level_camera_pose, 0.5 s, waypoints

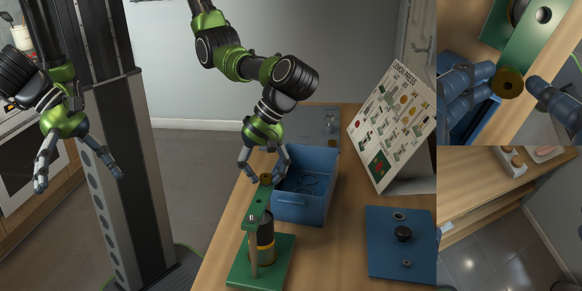R -287 374 621, 29 71 -64, -68 -32 -66, 126, tips 0 -75 146, 12 74 147, -12 74 147. L 60 502 774, 1 100 -1, -100 1 -6, 28, tips 0 24 145, 12 -21 147, -12 -22 146. Base. Camera 707, -4 47 88, 100 9 0
R428593405529571436432468434126t500500500i500500500m500500500 L515625444501600499400501494028t500500500i500500500m500500500 B500500500

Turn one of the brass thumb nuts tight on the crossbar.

L515625444500600500410500456030i500498500m500499500
